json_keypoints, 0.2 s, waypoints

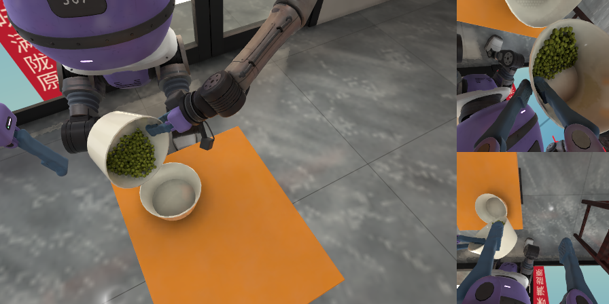R 562 -69 773, 0 0 -100, 0 -100 0, 100. L 383 111 611, -25 -74 -62, 85 -48 23, 5. Camera 834 185 1159, -53 12 -84, 21 98 1
{"right": {"points": [562.0, -69.0, 893.4, 562.0, -9.0, 773.4, 562.1, -129.0, 773.4]}, "left": {"points": [413.3, 200.0, 685.8, 393.9, 105.2, 613.8, 372.8, 117.1, 608.1]}}

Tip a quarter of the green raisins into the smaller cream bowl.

{"right": {"points": [561.8, -69.1, 893.6, 561.9, -9.1, 773.6, 561.9, -129.1, 773.6]}, "left": {"points": [413.7, 206.3, 683.8, 393.6, 109.5, 615.0, 376.3, 118.7, 610.1]}}
